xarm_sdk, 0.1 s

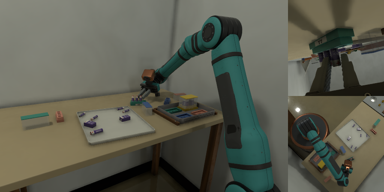R 714 154 48, -50 75 -42, -83 -56 0, 19. Camera -243 541 367, 88 -37 -29, -37 -93 6
arm.set_servo_cartesian([713.8, 154.4, 48.3, -180.0, 65.0, -56.2])
arm.set_gripper_position(146)

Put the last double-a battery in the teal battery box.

arm.set_servo_cartesian([712.9, 154.5, 58.2, -179.9, 65.0, -56.1])
arm.set_gripper_position(216)
